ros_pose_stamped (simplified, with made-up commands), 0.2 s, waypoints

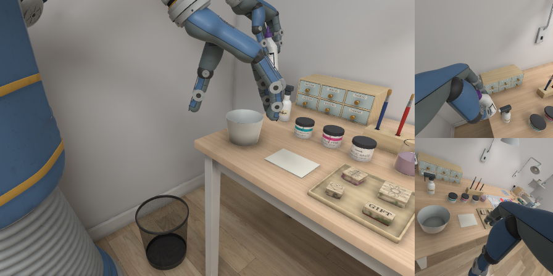R 688 74 970, 0 0 -100, 100 0 0, 154, tips 26 -17 196, 37 167 199, 7 168 200, -22 168 194. L 835 556 1035, 28 -24 -93, -70 -71 -2, 34, tips 26 -41 198, 37 -102 200, 7 -101 199, -22 -96 194. Camera 679 -518 1186, -8 88 -46, 100 9 0
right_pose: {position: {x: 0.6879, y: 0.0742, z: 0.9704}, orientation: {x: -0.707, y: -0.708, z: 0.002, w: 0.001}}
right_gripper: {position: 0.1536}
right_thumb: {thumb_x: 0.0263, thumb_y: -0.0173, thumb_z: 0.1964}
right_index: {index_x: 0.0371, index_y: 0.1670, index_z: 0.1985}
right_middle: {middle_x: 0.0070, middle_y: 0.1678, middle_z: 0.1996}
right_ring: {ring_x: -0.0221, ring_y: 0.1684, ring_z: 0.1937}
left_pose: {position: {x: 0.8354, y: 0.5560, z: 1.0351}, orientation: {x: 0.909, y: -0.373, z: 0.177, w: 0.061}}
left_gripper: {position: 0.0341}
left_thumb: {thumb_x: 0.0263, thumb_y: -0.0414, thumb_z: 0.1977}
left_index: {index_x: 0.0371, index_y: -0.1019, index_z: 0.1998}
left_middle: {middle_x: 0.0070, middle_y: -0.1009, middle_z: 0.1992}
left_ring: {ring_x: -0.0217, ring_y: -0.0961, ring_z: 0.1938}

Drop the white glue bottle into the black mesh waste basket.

right_pose: {position: {x: 0.6887, y: 0.0747, z: 0.9699}, orientation: {x: -0.707, y: -0.708, z: 0.001, w: 0.000}}
left_pose: {position: {x: 0.7919, y: 0.5501, z: 0.9881}, orientation: {x: 0.908, y: -0.377, z: 0.171, w: 0.068}}
left_gripper: {position: 0.0199}
left_thumb: {thumb_x: 0.0275, thumb_y: -0.0551, thumb_z: 0.1949}
left_index: {index_x: 0.0368, index_y: -0.0917, index_z: 0.1969}
left_middle: {middle_x: 0.0072, middle_y: -0.0962, middle_z: 0.1973}
left_ring: {ring_x: -0.0217, ring_y: -0.0960, ring_z: 0.1938}
